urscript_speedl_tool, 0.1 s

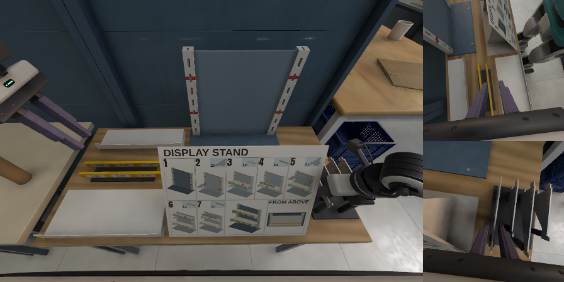R 348 520 207, 0 97 24, 100 0 1, 24. L -318 312 259, 34 94 1, 1 0 -100, 28. Base. Head 0 51. Camera 592, 0 78 63, 100 0 0

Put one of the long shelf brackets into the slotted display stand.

speedl(in_tool([0.000, 0.000, 0.000, 0.00, 0.00, 0.00]), a=5) # right
rq_move(253) # right
speedl(in_tool([0.000, 0.000, 0.000, 0.00, 0.00, 0.00]), a=5) # left
rq_move(199) # left
set_base([0.000, 0.000, 0.00])
set_head([0.00, 0.00])
